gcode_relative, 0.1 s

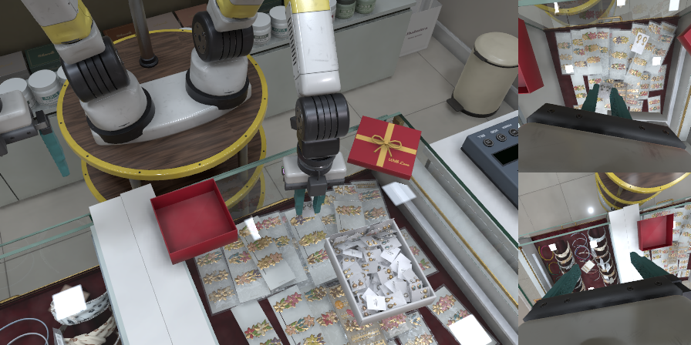R 469 -319 290, 0 0 -100, 0 100 0, 110. L 559 143 46, 0 0 -100, 31 95 0, 26. Camera 1000 -177 861, -55 26 -79, 42 91 0

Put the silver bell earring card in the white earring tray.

T2 G91 G1 X15.8 Y9.8 Z11.1 A0.0 B-0.1 C1.8 S25.1
